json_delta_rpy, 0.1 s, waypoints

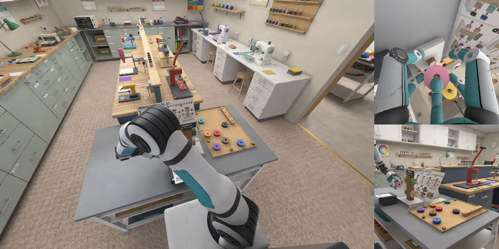R 537 188 136, 36 -68 -64, 23 -59 77, 57, tips 0 -53 147, 50 -17 147, 20 29 148, 13 -17 94, -33 -11 148. Base. Camera 20 166 843, 67 -20 -71, -28 -96 0

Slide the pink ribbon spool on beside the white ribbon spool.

{"arm": {"position": {"x": 17.0, "y": -9.9, "z": -33.4}, "rotation": {"roll": 0.6, "pitch": 0.2, "yaw": -0.2}, "grip": 0.27, "thumb": {"thumb_x": 0.0, "thumb_y": -0.4, "thumb_z": 0.2}, "index": {"index_x": 0.3, "index_y": -0.1, "index_z": -0.1}, "middle": {"middle_x": -5.0, "middle_y": -4.9, "middle_z": -2.0}, "ring": {"ring_x": 0.1, "ring_y": 0.0, "ring_z": -0.3}, "little": {"little_x": 6.0, "little_y": 3.3, "little_z": -1.9}}, "base": {"forward": 0.0, "left": 0.1, "turn_left": 0.0}}
